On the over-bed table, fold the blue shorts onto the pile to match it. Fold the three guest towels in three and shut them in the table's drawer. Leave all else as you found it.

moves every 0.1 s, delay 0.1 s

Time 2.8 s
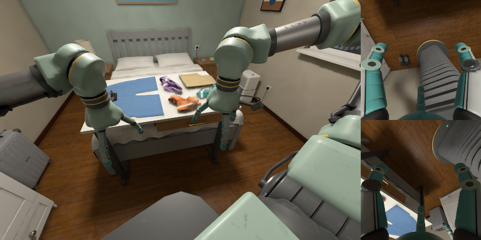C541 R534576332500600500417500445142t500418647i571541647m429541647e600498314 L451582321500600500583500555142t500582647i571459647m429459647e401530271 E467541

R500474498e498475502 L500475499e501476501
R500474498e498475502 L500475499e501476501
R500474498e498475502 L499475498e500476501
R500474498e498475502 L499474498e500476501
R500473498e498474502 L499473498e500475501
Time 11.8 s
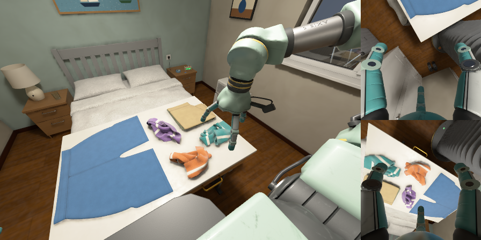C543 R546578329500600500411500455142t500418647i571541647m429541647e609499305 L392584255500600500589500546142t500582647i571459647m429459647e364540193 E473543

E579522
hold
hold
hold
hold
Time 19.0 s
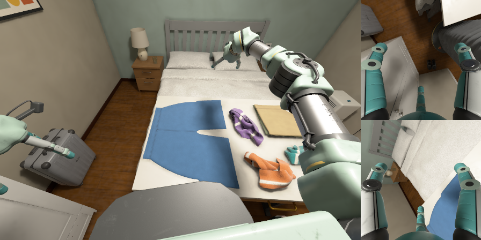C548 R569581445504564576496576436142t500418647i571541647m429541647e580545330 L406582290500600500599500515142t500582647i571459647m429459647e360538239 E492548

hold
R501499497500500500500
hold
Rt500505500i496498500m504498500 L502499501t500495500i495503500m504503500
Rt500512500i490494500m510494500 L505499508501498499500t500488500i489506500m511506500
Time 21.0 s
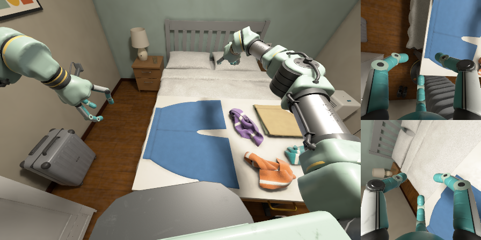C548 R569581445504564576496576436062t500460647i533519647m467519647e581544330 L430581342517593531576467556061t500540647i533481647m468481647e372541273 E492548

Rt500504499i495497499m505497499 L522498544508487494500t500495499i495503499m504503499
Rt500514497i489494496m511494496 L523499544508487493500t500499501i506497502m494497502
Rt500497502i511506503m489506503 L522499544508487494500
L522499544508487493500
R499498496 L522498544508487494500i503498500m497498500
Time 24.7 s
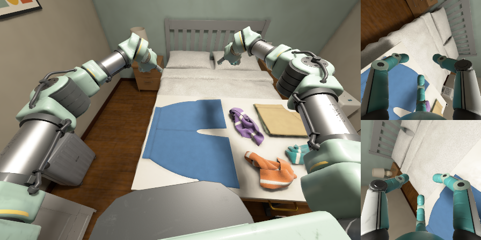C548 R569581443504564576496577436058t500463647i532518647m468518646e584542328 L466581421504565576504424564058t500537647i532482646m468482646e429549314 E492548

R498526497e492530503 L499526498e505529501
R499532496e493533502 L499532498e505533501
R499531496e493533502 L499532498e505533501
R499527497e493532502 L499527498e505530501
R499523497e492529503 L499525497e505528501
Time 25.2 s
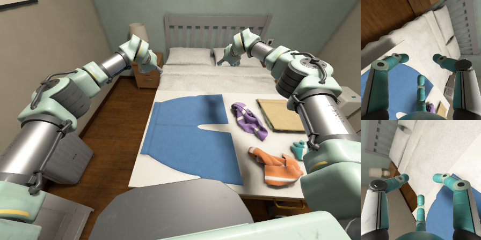C548 R569583443504565576496576436058t500463647i532518647m468518646e584543328 L466582421504565576504424564058t500537647i532482646m468482646e429550314 E492548

R498521497e492527503 L500522497e505526501
R499521496e493525502 L499522497e505525501
R499522497e493527502 L499523498e505526501
R499523497e493528502 L499523498e505526501
R499522497e492528502 L499522498e505526501
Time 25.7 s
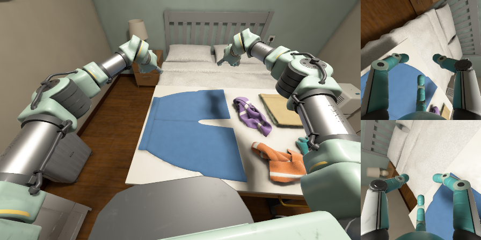C548 R569583443504564576496577436058t500463647i532518647m468518646e584543328 L466582421504565576504424564058t500537647i532482646m468482646e429550314 E492548

R498524497e493529502 L500524498e505528501
R499525497e493530502 L499526498e505529501
R499526497e493530502 L499527498e505530501
R499525497e493529502 L499525498e504528501
R499525497e493529502 L499525498e504529501
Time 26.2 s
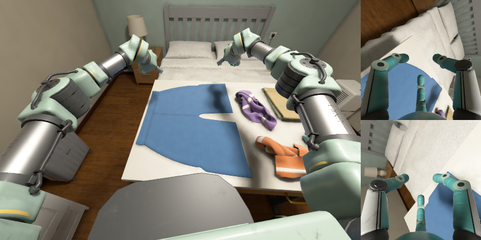C548 R569582443504564576496576436058t500463647i532518647m468518646e584543329 L466582421504565576504424564058t500537647i532482646m468482646e429550314 E492548

R499525497e493530502 L499526498e504529501
R499526497e493531502 L499526498e504529501
R499525497e493531502 L499526498e504529501
R499526497e493531502 L500525498e504529501
R499525497e494530502 L500525498e504529501
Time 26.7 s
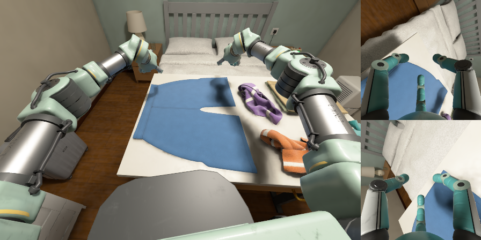C548 R569582443504564576496576436058t500463647i532518647m468518646e584543329 L466582421504565576504424564058t500537647i532482646m468482646e429550314 E492548

R499523497e493529502 L500523498e504528501
R498519497e493526502 L499519498e504525501
R499513497e493520502 L499514498e505520500
R499508497e494513501 L499508498
hold
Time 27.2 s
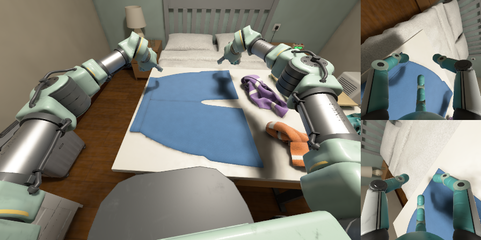C548 R569580443504565576496576436058t500463647i532518647m468518646e584542329 L466580421504565576504424565058t500537647i532482646m468482646e429549315 E492548

hold
hold
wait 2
L499499498
R499500498 L499500498
R499503499 L500504499
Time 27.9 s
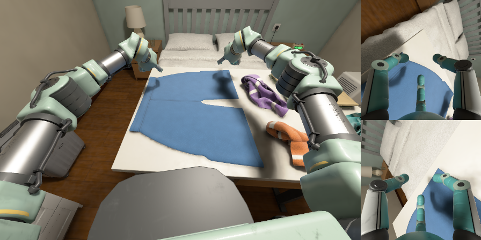C548 R569581443504564576496577436058t500463647i532518647m468518646e584543329 L466580421504565576504424564058t500537647i532482646m468482646e429550315 E492548

R498508500 L501509500
R498514502 L502515501
R499518503500500499500 L502519502
R499520504 L503521503501500499500
R498520504 L503521503
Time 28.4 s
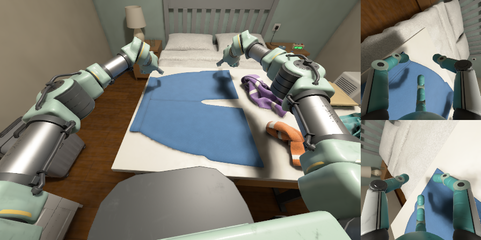C548 R569585445504565576496576436058t500463647i532518647m468518646e581546330 L467585422504565576504424564058t500537647i532482646m468482646e431553315 E492548

R498519504 L503521503
R498518503 L503519502
R499514502 L502515501
R499510499 L502510500
R499504497501500500500
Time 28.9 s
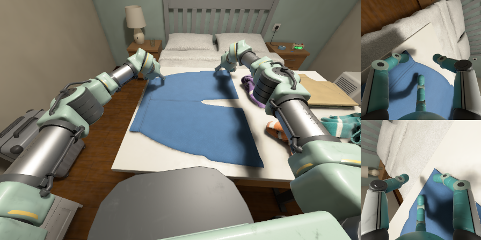C548 R569594448504565576497576435058t500463647i532518647m468519646e570552332 L469594424505564577503423564058t500537647i532482646m468482646e435558315 E492548

hold
R500498494
hold
L499499498
hold
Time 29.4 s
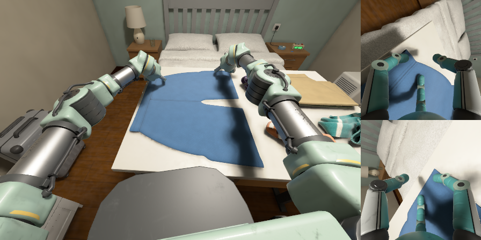C548 R569596449504564577497577436058t500463647i532518647m468518646e567553332 L469596425505564577503423564058t500537647i532481646m468482646e436559315 E492548

hold
hold
R498499494 L499500497
R498501493 L499501497
R499502493 L499503498e505499501
R500502493 L499503498e505496502
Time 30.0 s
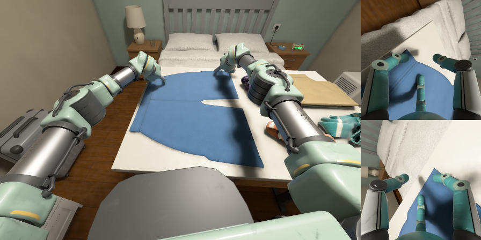C548 R568596448504564577497577436058t500463647i532518647m468518646e568553332 L469596425505564577503423564058t500537647i532482646m468482646e436559315 E492548

R500501494 Le505499501
hold
Rm501501500 Li500498501
Rm501502500
Li500497501
Ri500502501m501503501
R499500496 L500501498i501496501m501498501
R499501496i500503501 L500502498
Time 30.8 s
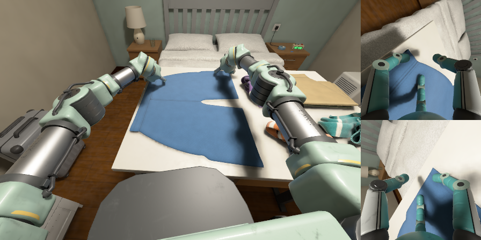C548 R568597448504564577497577436057t500463647i532517646m468517646e570554332 L469597425504564577503423564057t500537647i531483646m468482646e435559316 E492548

R499502496m501504500 L500503498
R499503496 Li501495501
Ri500503500
Ri500504500m500505500 L499503499m500497500
Li500494501
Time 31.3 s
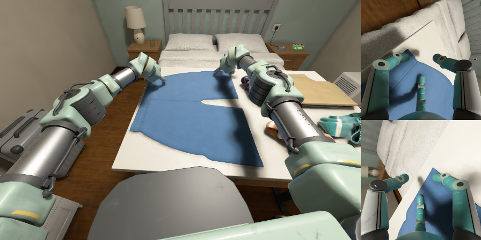C548 R568597448504564577497577436057t500463647i532517647m468517646e569554333 L469597425505564577503423564057t500537647i532483647m468483647e436559316 E492548

hold
Ri500505500m500506501 Li500493501
Lm500496500
Rt500506500i495500500m504501501 Lt500495500i495499500m505501500
R499503495i496499500m504499500 L501504498i495501500
R498503495t500506500i496499500m505499500 L502504498t500495500i495501500m505502500
R498503495t500506500i496499500m505499500 L502504497t500495500i495501500m505501500
R497502495t500506500i495500501 L502503497t500495500i495501500m505501500
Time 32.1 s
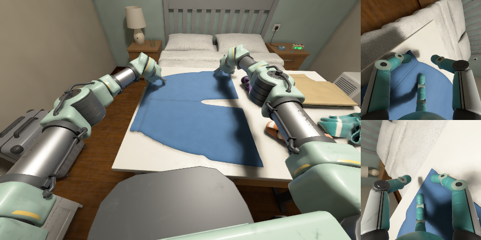C548 R568598448504564577497577436048t500469647i529514646m471514646e570554332 L469597425505564577503423564048t500532647i528486646m471485647e436559316 E492548

R496502495t500506500i495500501m505500501 L502503497t500495500i495500500m505501500
R496502495t500506500i495500501m505500501 L502503498t500495500i495500500m505500500
R497502496t500506500i494500500m505500500 L502503498t500495500i495500501m505500500
R497502496t500506500i494500500m506500500 L502502497t500495500m505500500
R497502496t500506500i494499500m506500500 L502502497t500495500i496500501m505500501
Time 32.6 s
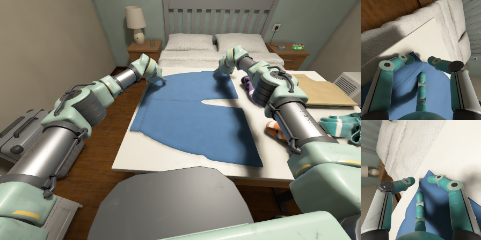C548 R567598448504564577497577436033t500478647i523511647m476511647e572554332 L470598424505564577503423564034t500524647i522490646m476489646e436560316 E492548

R497502496t500505500i495499500m506500500 L502503497t500495500i495500500m505500500
R497502496t500506500i495500500m505500500 L502503497t500495500i494500500m506500500
R497502496t500506500i495500500m506500500 L502503497t500495500i494500500m506501500
R497502495t500506499i495500500 L502503498t500495500i495500500m505500500
R497502495t500506499i496500500m505500500 L502503498t500495500i495500500m506500500
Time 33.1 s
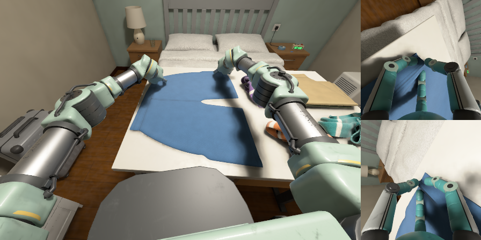C548 R565599447504564577497577436017t500487647i516507646m482507646e572555332 L472599424505564577503423564021t500517647i516493646m481492647e436560316 E492548

Rt500505500i496500501m505500501 L502503498t500495500i495500500m506500500
R497502496t500504500i496500500m505500500 L502503497t500495500i495500500m506500500
R497502496t500504500i495500500m506500500 L502503497t500495500i495500500m506500500
R496502496t500505500i495499500m507500500 L502503497t500494500i494501500m506501500
R496502496t500505500i495499500m506500500 L502503497t500494500i494501500m507501500
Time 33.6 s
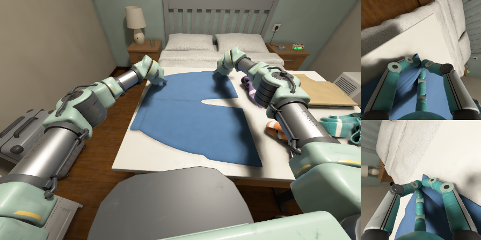C548 R564599447504564577497577436006t500494647i512504646m486504647e573555332 L473599423505564577503423564010t500510647i513496647m485495647e436560316 E492548

Rt500502499i494499500m507499499 L502503497t500493499i493501499m507501499
R497503497i493498499m509498498 Lt500497499i492501499m508502499
Rt500506497i495499497m507500497 Lt500498498i492501499m504499498
Rt500518491i482492488m520493488 Li492501499
Rt500528483i470486477m532486476 Li491502498
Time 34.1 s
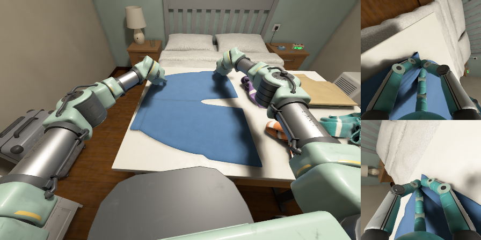C548 R564599446504564577497577436005t500492648i510503648m488503648e574555332 L474599423505563577503423563004t500508648i509498648m488496649e436560316 E492548

Rt500532477i465482469m538482467 Lt500489495i487505492m516506493
Lt500478487i475512480m528513482
Rm537482468 Lt500470479i465517466m538518469
Ri469483471 Lt500469478i465517466m538518468
Lm537518468
Lt500470478
R498499496 L500501498
R498493496 L500497498
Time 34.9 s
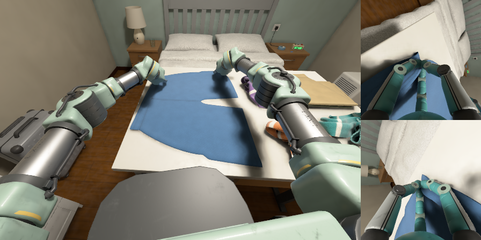C548 R564599447504564577497577436000t500494648i506503646m489503648e574555332 L474599423505563577503423563000t500507647i506499647m489497647e436560316 E492548

R498483495 L500491497
R499471493 L500484495499500500500
R499463489 L499478493
R499460486500500500500 L499474491
R498462485 L499476490500500501500
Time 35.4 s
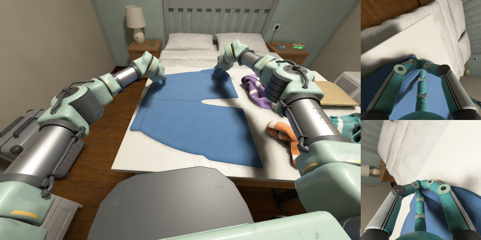C548 R563591444505564577497577436000t500495648i506503646m489504648e578550330 L474594421504564576503423564000t500506647i506499647m489496647e435558315 E492548

R498463485 L499477490
R498466483 L498479489
R499466479501500500500 L498479487501500500500
R498467475502500500500 L499479485502500499500
R497468473503500500500 L498480483503500499500e483486497
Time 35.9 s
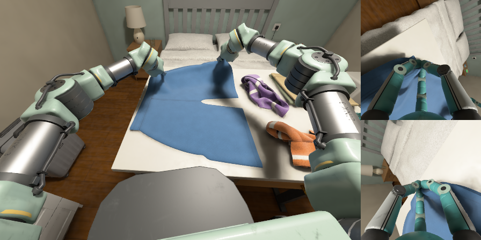C548 R563576437505564577497577436000t500495648i506503646m489504648e587540327 L474585417504564577504423564000t500506647i506499647m489496647e430552315 E492548

R497470471 L498481482e483483495
R497472470502499500500 L497483481502500500500e485482496
R498474469502500500500 L498484481502500500500e487488496
R498477469502500500500 L498486481502500500500e486493495
R497478469502500500500 L498486480502500500500
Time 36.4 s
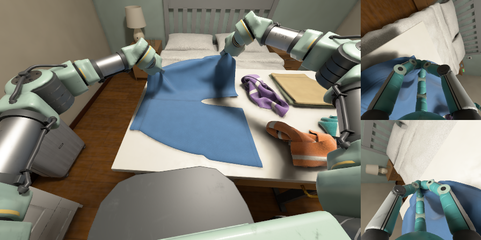C548 R562564425504561579497579439000t500495648i505503645m489504648e599532321 L473578410504561579503421561000t500506647i506499647m489496647e422545313 E492548

R496478468502500500500 L498486479502500500500
R497480466502500500500 L498488478502500500500
R497481465502500499500 L498488478503500500500
R497481464503500499500 L498488478
R497484463 L498489477503500499500
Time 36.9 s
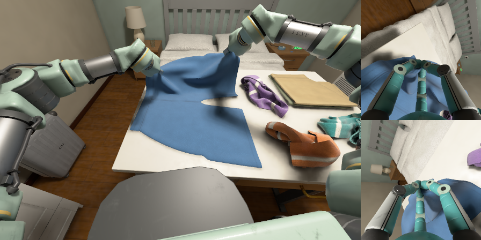C548 R561556411505558581497582442000t500495648i505503645m489504648e608527314 L473574401504558582503418558000t500506647i506499647m489496647e415543310 E492548

R497486463502500500500 L498491477
R497488463502500500500 L498493477502500500500
R497490463502500500500 L497493477502500500500
R497491463502500500500 L498494477503500500500
R497491463502500500500 L498494476
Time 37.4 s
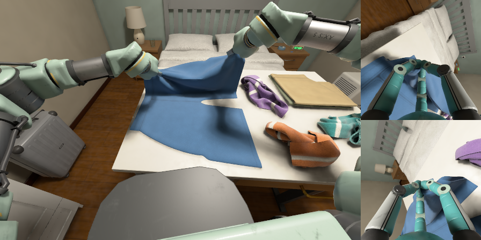C548 R561551396505555584497584445000t500495648i505503645m489505648e615524308 L472571392504555583503416555000t500506647i506499647m489496647e409540307 E492548

R497492462502500500500 L498495476502500500500e491493494
R497493462502500500500e509494487 L498496476502500500500e491486493
R497494461502500500500 L497496476502500500500e493478492
R497494464502500500500 L498496478502500500500e494475492
R497496470 L498497481e497476493
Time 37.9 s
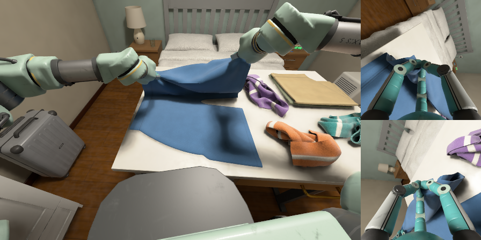C548 R560547380504552586497586449000t500495648i505503645m489505648e621521301 L472568382504552586503414552000t500506647i506499647m489496647e405534304 E492548

R498498479501500500500 L498499487501500500500e498484495
L499499493e498491497
R499499495 L499499497
hold
hold
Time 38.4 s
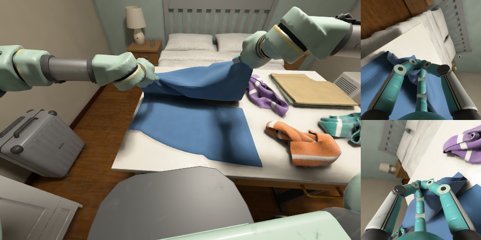C548 R559547373504551586497586450000t500495648i505503645m489505648e623520299 L471568378504551586503414551000t500506647i506499647m489496647e404527302 E492548

hold
hold
R499498500
R499498501
hold
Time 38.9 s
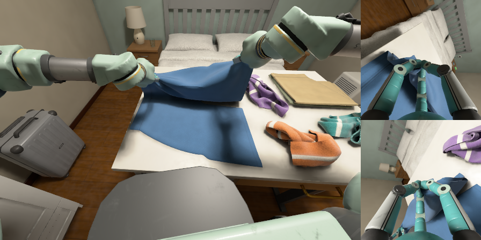C548 R559547373504551586497586449000t500495648i505503645m489505648e623520299 L471568378504551586503414551000t500506647i506499647m489496647e404527302 E492548

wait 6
R499498499
R498498500 L498498500 B499500499
R498498502 L497498501 B498500499
R497498503 L496498502 B496501498
R496498505 L496499503 B495501498
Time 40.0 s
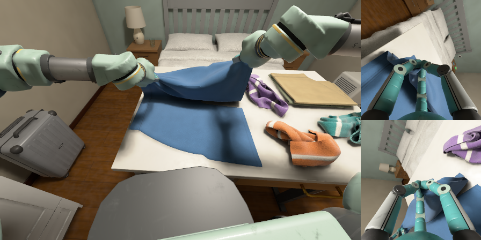C548 R559547374504551586497586449000t500495648i505503645m489505648e622520299 L471568379504551586503414551000t500506647i506499647m489496647e404527302 E492548

R494498506500499499500 L495499504500499500500 B494501497
R494498508 L494499505 B493500496
R494499510500499500500 L494499507 B491500495
R494499511 L493498508500499500500 B490501495
R492498512501499500500 L492498508 B490501495
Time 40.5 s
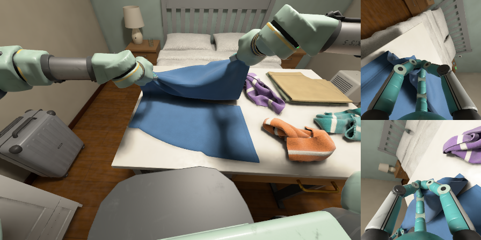C548 R557547377504551586499586449000t500495648i505503645m489505648e620520301 L469568381504551586503414551000t500506647i506499647m489496647e403528302 E492548

R490498513501498500500 L491498509501498500500 B489501494
R490498516 L489499511 B488501494
R491498516500498500500 L491499512501498500500 B487501493
R489498516 L489498512 B486501493
R488498518500498500500 L488499512500498499500 B485501492
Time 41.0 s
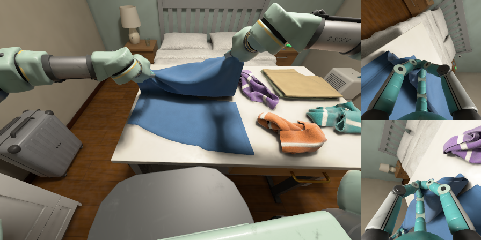C548 R553547384502550586499586450000t500495648i505503645m489505648e617521305 L465568386502550586502414550000t500506647i506499647m489496647e403529302 E492548

R488498519500498500500 L487498513 B484501492
R487497520 L487498513500498500500 B484501491
R487499520500498500500 L487498514500498500500 B484502491
R486498521501498500500 L487498515500498500500 B483502491
R485499522501497500500e483501513 L485499516500498500500 B482502491
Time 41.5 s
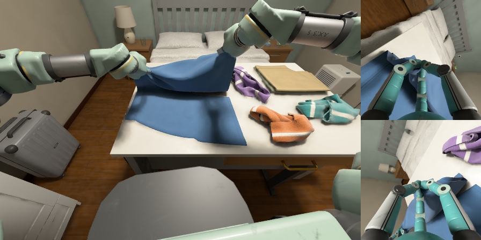C548 R548547393500551586501586449000t500495648i505503645m489504648e611521310 L460568392499551586500414551000t500506647i506499647m489497647e402531302 E492548

R485497522 L485498515501498500500 B482501491
R485497521500498500500 L485497515501497500500e503502502 B482501491
R485498522500498500500 L485499515 B482501491
R485499523500497500500 L485499516500498500500 B481502490
R484499522 L484498515500498500500 B482502490
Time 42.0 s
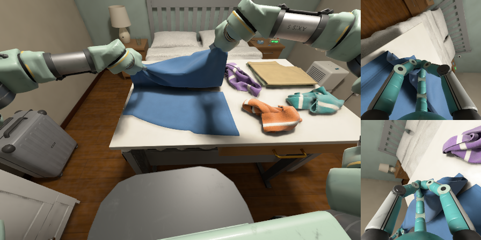C548 R542547403497551586502586449000t500495648i505503645m489504648e603521316 L454568400496550586498414550000t500506647i506499647m489497647e403532303 E492548

R484498522501498500500 L484498515500497500500 B482502490
R483498521501498500500 L484498515 B482501491
R485499522500498500500 L485500515500498500500 B481501491
R485498521500497500500 L485498514500498500500 B482502491
R485498520 L486498514501498500500 B483502490
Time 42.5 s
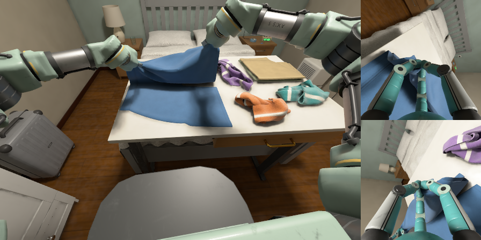C548 R535547414494551586504586450000t500495648i505503645m489504648e595523321 L447568407494551586496414551000t500506647i506499647m489497647e404534303 E492548

R484498520501498500500 L485498514501498500500 B483502491
R484498519501498500500 L485500514500498500500 B483501492
R486499518500498500500 L486498512500498500500 B484501492
R486497517500498500500 L487498511500498500500 B485501492
R487498517500498500500 L488498511501498500500 B486501492
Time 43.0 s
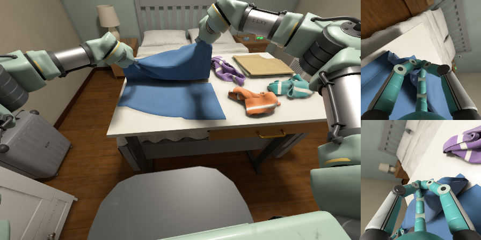C548 R528547423491551586506586450000t500495648i505503645m489504648e586525325 L440568414491551586495414551000t500506647i506499647m489497647e406536305 E492548

R487499515 L487499510500498500500 B486501493
R488499514501499500500 L488498509500498500500 B487501493
R489498512501499500500 L489498508 B488501494
R489497511501498500500 L491497508 B489501494
R491498511 L491499507500499500500 B490501495
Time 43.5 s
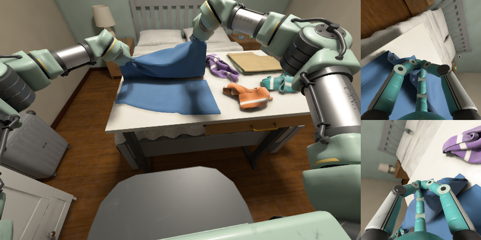C548 R522547430489551586507586450000t500495648i505503645m489504648e577526328 L435568419489551585493414550000t500506647i506499647m489497647e408537306 E492548

R492499510 L492498506 B491501495
R493498508500499500500 L492499505501498500500 B492501496
R494499506 L494499504 B493501496
R494498505 L495498503 B495500497
R495498504 L496498502 B496500498
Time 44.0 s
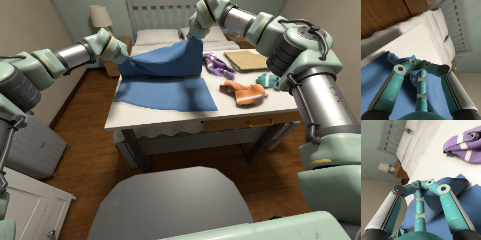C548 R519547435487551585508586450000t500495648i505503645m489504648e570528330 L432568422487550585493414550000t500506647i506499647m489497647e409538307 E492548

L497498502 B497500499
R499499501
R499498499 B499500499
hold
hold
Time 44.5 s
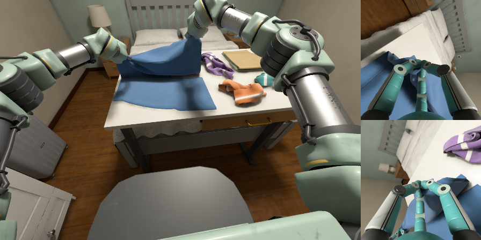C548 R517547437487551585508586450000t500495648i505503645m489504648e567528330 L430568423487550586492414550000t500506647i506499647m489497647e410538307 E492548

L500498498
hold
hold
hold
L501498498
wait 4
R501499491 L501498494
R502499484499500500500 L501499490499500500500
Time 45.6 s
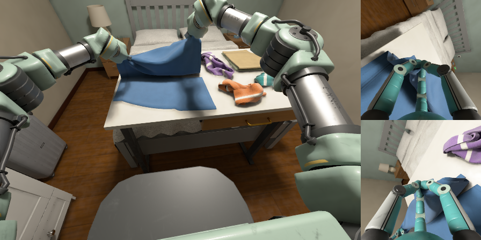C548 R517547437487551585508586450000t500495648i505503645m489504648e567528330 L430568423487550586492414550000t500506647i506499647m489497647e410538307 E492548

R505499474498500500500 L501499485498500500500
R506499467498500500500 L501499481497500500500
R507501463497500500500 L502499479
R506503462497500500500 L503500479497500499500
R506503462497500500500 L502501479497500499500
